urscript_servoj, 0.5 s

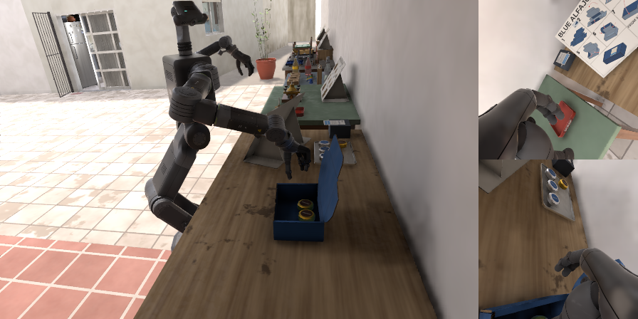R joints 95 124 -115 104 106 -39 -57, 205 -594 118, 3 -18 -98, 93 36 -4, 75, tips 15 2 125, 24 92 125, 7 92 125, -10 40 66, -21 39 60. L joints 66 75 -43 116 92 -73 -22, 425 311 342, 22 14 -96, -57 82 -1, 44, tips 15 -17 124, 23 -76 125, 6 -76 125, -10 -40 67, -21 -39 59. Torso joints 342. Base. Camera -364 -1472 664, 33 85 -42, 91 -40 -8
servoj([1.6527, 2.1654, -1.9989, 1.8202, 1.8424, -0.6841, -0.9872]) # right
rq_move(57) # right
set_thumb([0.015, 0.002, 0.125]) # right
set_index([0.024, 0.092, 0.125]) # right
set_middle([0.007, 0.092, 0.125]) # right
set_ring([-0.010, 0.040, 0.066]) # right
set_little([-0.021, 0.039, 0.060]) # right
servoj([1.1438, 1.3125, -0.7562, 2.0191, 1.6136, -1.2726, -0.3795]) # left
rq_move(139) # left
set_thumb([0.015, -0.017, 0.124]) # left
set_index([0.023, -0.076, 0.125]) # left
set_middle([0.006, -0.076, 0.125]) # left
set_ring([-0.010, -0.040, 0.067]) # left
set_little([-0.021, -0.039, 0.059]) # left
set_torso([0.342])
set_base([0.000, 0.000, 0.0000])

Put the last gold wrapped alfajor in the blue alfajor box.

servoj([1.5944, 1.9446, -1.9835, 1.9418, 1.7649, -0.6901, -0.6422]) # right
rq_move(53) # right
set_thumb([0.015, 0.001, 0.125]) # right
set_middle([0.006, 0.092, 0.125]) # right
servoj([1.1427, 1.3148, -0.7558, 2.0214, 1.6146, -1.2709, -0.3790]) # left
rq_move(138) # left
set_thumb([0.015, -0.018, 0.124]) # left
set_ring([-0.010, -0.040, 0.066]) # left
